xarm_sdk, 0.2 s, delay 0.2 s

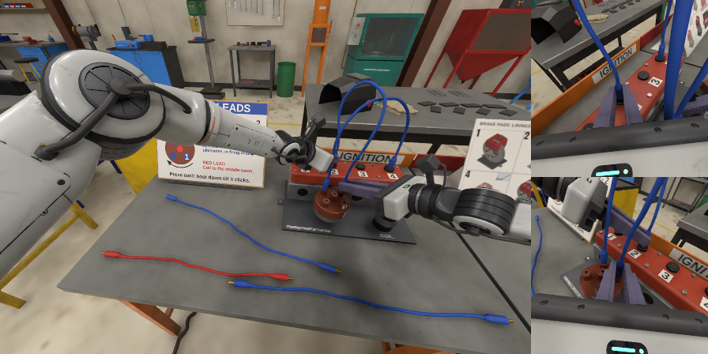R 543 -223 144, 74 49 -47, 55 -83 0, 15. L 652 -210 162, 55 -69 -48, -78 -62 0, 15. Base. Camera 151 2 506, 76 1 -65, 1 -100 0
right.set_servo_cartesian([542.8, -223.1, 143.7, 179.4, -61.9, 34.1])
right.set_gripper_position(98)
left.set_servo_cartesian([652.5, -209.7, 162.0, -180.0, -61.6, -51.5])
left.set_gripper_position(98)
base.move(0.0, 0.0, 0.0)

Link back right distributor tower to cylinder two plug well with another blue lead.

right.set_servo_cartesian([542.8, -223.1, 122.5, 180.4, -60.5, 33.2])
right.set_gripper_position(0)
left.set_servo_cartesian([652.6, -209.8, 137.8, -179.7, -60.3, -51.8])
left.set_gripper_position(2)
base.move(0.1, 0.0, 0.0)
